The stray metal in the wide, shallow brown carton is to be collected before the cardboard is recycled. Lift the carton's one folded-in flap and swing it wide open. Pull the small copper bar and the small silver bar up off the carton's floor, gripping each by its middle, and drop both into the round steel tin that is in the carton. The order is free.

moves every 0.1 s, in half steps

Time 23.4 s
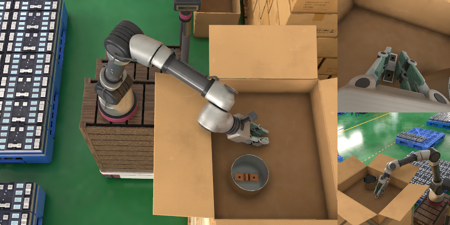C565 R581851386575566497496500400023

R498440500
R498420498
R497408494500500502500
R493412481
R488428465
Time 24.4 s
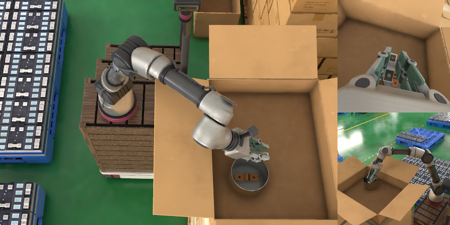C565 R572827361573568498496501400023

R474504425498500500500
R481502446
R486500466
R494498487
hold
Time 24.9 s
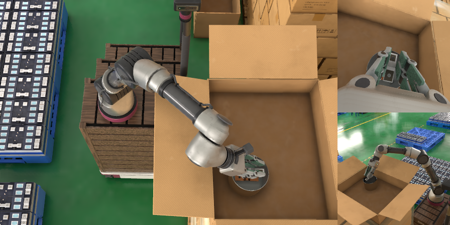C565 R569827350573568497496500400023

hold
hold
R498504502
R498514502
R498528502
R499538504
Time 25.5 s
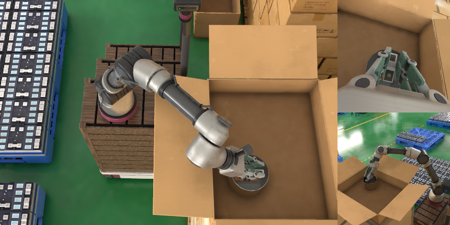C565 R569830350573568497496500400023

R499534504
R496522503500500502519
R496508503
R498502502
hold
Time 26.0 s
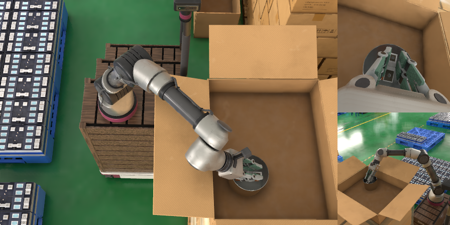C565 R569837350572569497496500400024

hold
hold
hold
hold
R496486503
R492474503
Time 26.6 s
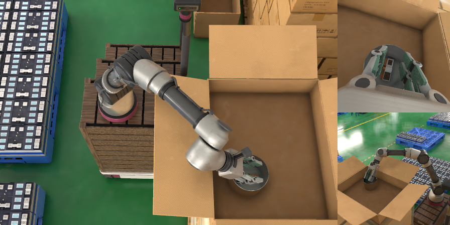C565 R568836350572569497496500400042

R482456503
R472442502500500498538
R458430505
R444426505500500500500
R430428503
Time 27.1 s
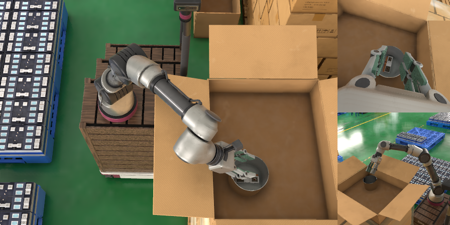C565 R558820351573569497496500400052

R424434504
R428442503
R436448504
R454464503
R470476505
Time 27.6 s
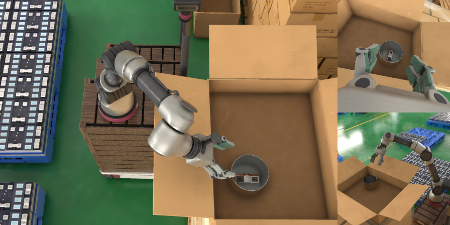C565 R542808351573569497496500400080

R486488504
R496494503
hold
hold
hold
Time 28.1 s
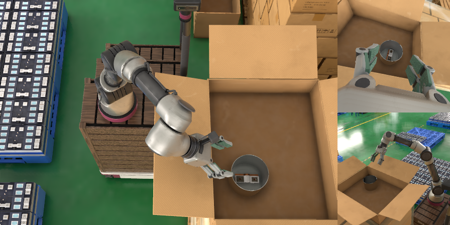C565 R541807351573569497496500400080

hold
hold
hold
hold
hold
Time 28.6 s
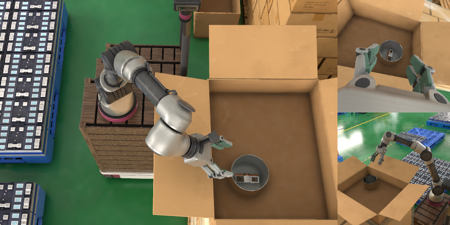C565 R541807351573569497496500400080

done
